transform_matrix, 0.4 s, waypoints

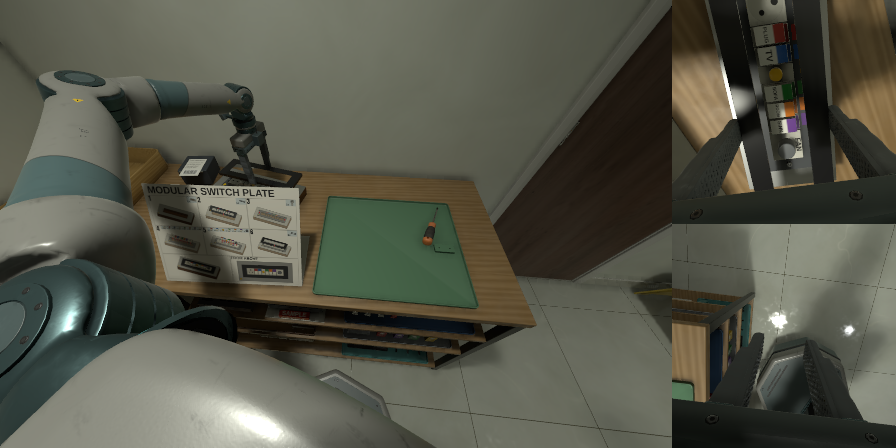R 405 -496 241, 0 0 -100, -94 -35 -1, 44. L 619 606 129, 0 -1 -100, 99 13 -1, 95. Base. Head 27 50. Camera 123 35 665, 57 29 -77, 45 -89 0
right matrix: 0.349 -0.937 0.004 0.405 -0.937 -0.348 0.005 -0.496 -0.003 -0.005 -1.000 0.241; gripper: 0.044
left matrix: -0.133 0.991 -0.005 0.619 0.991 0.133 -0.008 0.606 -0.007 -0.006 -1.000 0.129; gripper: 0.095
base: 0.000 0.000 0.000
head: 0.471 0.871

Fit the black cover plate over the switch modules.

right matrix: 0.348 -0.937 0.004 0.405 -0.937 -0.348 0.005 -0.496 -0.003 -0.005 -1.000 0.241
left matrix: -0.122 0.993 0.001 0.610 0.993 0.122 0.002 0.639 0.002 0.001 -1.000 0.101; gripper: 0.085
